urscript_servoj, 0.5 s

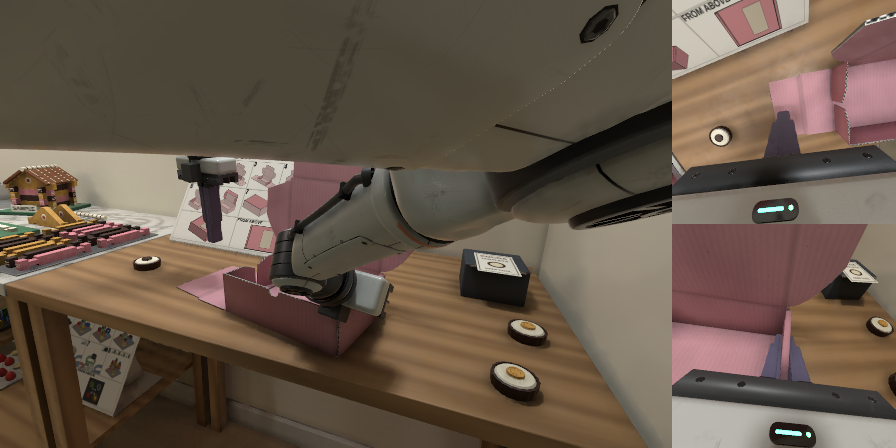R joints 90 32 -121 95 19 -53 104, 662 -165 27, 82 1 -57, 2 -100 0, 9. L joints 98 24 -102 61 98 -82 36, 612 191 99, 8 0 -100, 0 -100 0, 0. Torso joints 372. Base. Camera 181 -379 301, 83 51 -24, 53 -84 4
servoj([1.5679, 0.5633, -2.1032, 1.6666, 0.3341, -0.9165, 1.8194]) # right
rq_move(237) # right
servoj([1.7089, 0.4207, -1.7778, 1.0652, 1.7057, -1.4357, 0.6341]) # left
rq_move(255) # left
set_torso([0.372])
set_base([0.000, 0.000, 0.0000])

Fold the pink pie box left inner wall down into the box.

servoj([1.5102, 0.5472, -2.0988, 1.6379, 0.2261, -0.9483, 1.8924]) # right
rq_move(255) # right
servoj([1.6528, 0.5086, -1.8017, 1.0626, 1.6942, -1.3806, 0.5383]) # left
rq_move(254) # left
set_torso([0.371])
